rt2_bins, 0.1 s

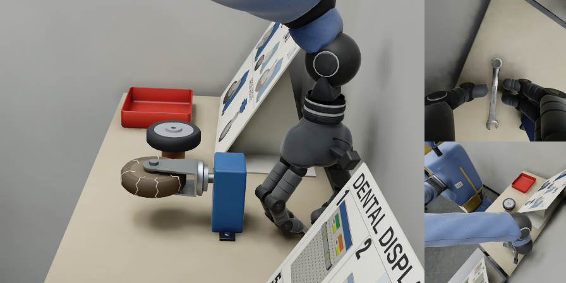R 836 -148 13, -5 -2 -100, -93 -37 6, 24, tips 0 -24 159, 15 23 160, -15 23 160. Base. Camera 655 -967 494, 4 92 -39, 100 -2 4

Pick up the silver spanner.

0 128 128 126 128 128 128 214 128 128 128 128 128 128 128 128 128 128 128 128
